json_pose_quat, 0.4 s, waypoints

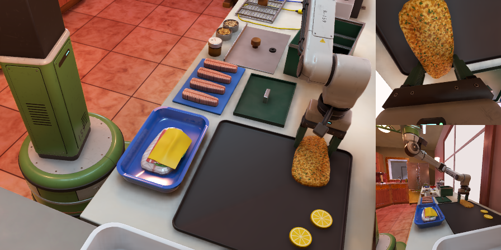R 725 -265 870, -9 2 -100, -97 23 9, 68. Base. Camera 497 -942 1559, -9 72 -69, 99 12 0
{"arm": {"position": [0.725, -0.265, 0.870], "rotation": [0.027, 0.618, -0.785, -0.036], "gripper": 0.068}, "base": [0.000, 0.000, 0.000]}

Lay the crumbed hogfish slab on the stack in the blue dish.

{"arm": {"position": [0.727, -0.265, 0.873], "rotation": [0.075, 0.613, -0.781, -0.094], "gripper": 0.065}}
